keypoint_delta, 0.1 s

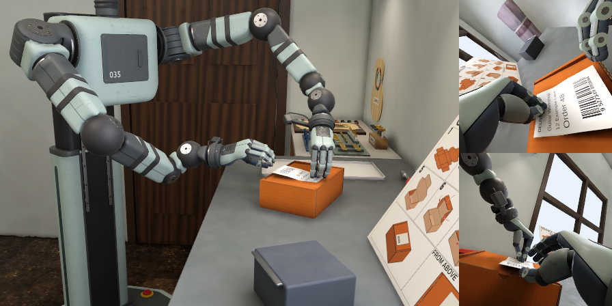R 99 290 1065, 88 46 6, 41 -71 -57, 22, tips 13 22 105, 18 56 105, 3 56 105, -11 57 102. L 210 309 1019, -7 99 -14, 5 15 99, 0, tips 12 -40 103, 18 -42 105, 3 -39 103, -11 -42 102. Base. Camera 390, 0 25 97, 100 -1 0

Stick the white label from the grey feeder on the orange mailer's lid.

R501501500503496498499502503i500500500m500500500r500500500 L501509501497500501497500501t503484492i498513494m500502499r500500500 B500500500
